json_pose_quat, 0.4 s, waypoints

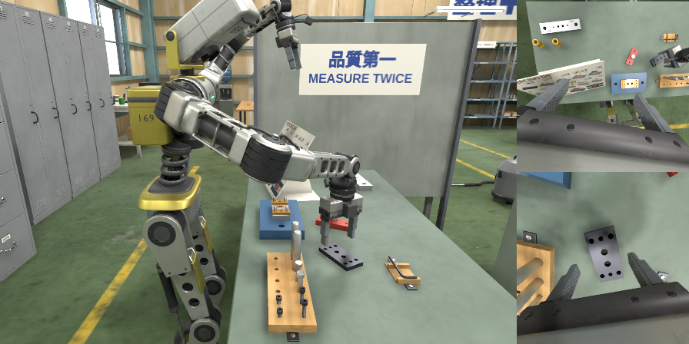R 472 -229 63, -1 0 -100, 90 43 -1, 82. L 395 209 520, 28 -9 -96, -30 -96 0, 110. Base. Camera 232 -1042 509, 2 95 -30, 100 -2 0
{"right": {"position": [0.472, -0.229, 0.063], "rotation": [0.005, -0.535, -0.845, 0.001], "gripper": 0.082}, "left": {"position": [0.395, 0.209, 0.520], "rotation": [0.024, 0.978, -0.148, 0.145], "gripper": 0.110}, "base": [0.000, 0.000, 0.000]}

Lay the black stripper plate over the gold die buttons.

{"right": {"position": [0.477, -0.238, 0.051], "rotation": [0.003, -0.534, -0.846, 0.000]}, "left": {"rotation": [0.025, 0.977, -0.148, 0.149]}}
